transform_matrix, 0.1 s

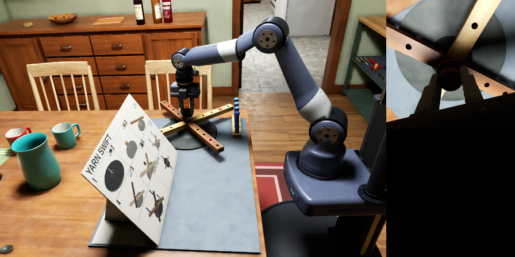R 529 -227 118, 0 0 -100, -97 23 0, 30. Base. Camera 470 852 721, 3 -84 -54, -100 0 -6
matrix: -0.229 -0.973 0.000 0.529 -0.973 0.229 0.000 -0.227 0.000 0.000 -1.000 0.118; gripper: 0.030
base: 0.000 0.000 0.000

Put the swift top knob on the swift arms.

matrix: -0.229 -0.973 0.000 0.530 -0.973 0.229 0.000 -0.226 0.000 0.000 -1.000 0.113; gripper: 0.000
